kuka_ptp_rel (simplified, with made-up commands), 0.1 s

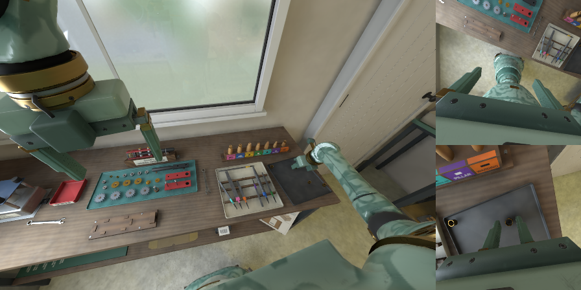R joints 9 41 9 76 65 -79 15, 444 -554 723, 33 -5 -94, -14 -99 0, 33. L joints 145 29 -105 120 159 -95 111, 339 86 1156, 1 -1 -100, 0 -100 1, 110. Torso joints 313. Base. Camera 152 -25 1349, 65 -21 -73, -30 -95 0

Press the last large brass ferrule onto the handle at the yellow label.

R: PTP_REL {A1 0.04, A2 0.00, A3 -0.03, A4 -0.06, A5 0.00, A6 0.02, A7 -0.03}
